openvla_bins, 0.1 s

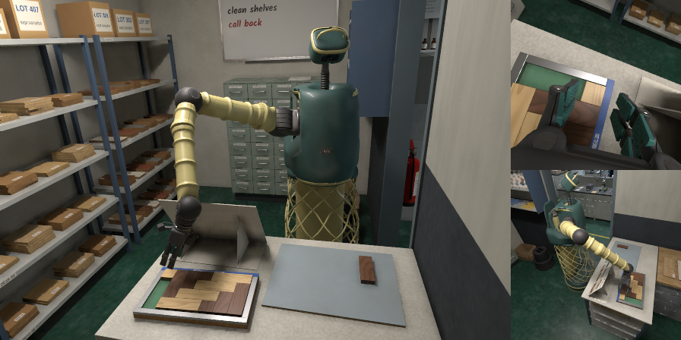R -316 329 1274, -36 84 40, 16 -36 92, 64. Base. Camera 860, -5 -93 -36

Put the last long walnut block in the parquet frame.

149 124 122 127 117 125 146 128 128 128
